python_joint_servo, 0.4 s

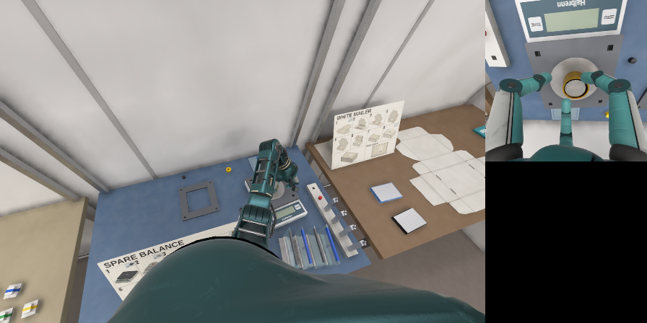R joints 32 31 70 -40 -96 -98, 446 -309 131, 1 -1 -100, 49 87 0, 55, tips 0 -35 152, 31 18 152, -31 18 153. Torso joints 839. Base. Camera 101 -22 875, 56 -18 -81, -30 -95 0
arm.servo_j([0.553, 0.536, 1.219, -0.704, -1.679, -1.709])
arm.gripper.move(0.055)
arm.move_thumb(0.000, -0.035, 0.152)
arm.move_index(0.031, 0.018, 0.152)
arm.move_middle(-0.031, 0.018, 0.153)
torso.move(0.839)
base.move(0.000, 0.000, 0.000)

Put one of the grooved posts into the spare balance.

arm.servo_j([0.753, 0.524, 1.342, -0.719, -1.799, -1.756])
arm.gripper.move(0.042)
arm.move_thumb(0.000, -0.029, 0.152)
arm.move_index(0.025, 0.015, 0.151)
arm.move_middle(-0.025, 0.015, 0.152)
base.move(0.000, 0.000, -0.001)
